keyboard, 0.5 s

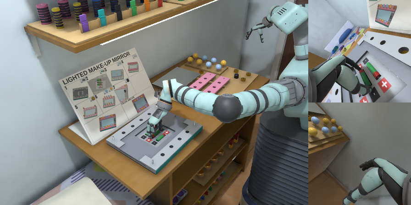R 601 619 1579, 0 100 0, -74 0 67, 81, tips 13 -10 103, 18 89 104, 3 90 105. L -30 731 851, 1 100 0, 65 0 76, 33, tips 13 -7 105, 13 -67 106, 6 -38 53. Base. Camera 754, -3 56 83, 100 5 0

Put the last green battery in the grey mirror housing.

L> f1 z11 thumb 0 8 0 index 0 -11 0 middle 0 2 6
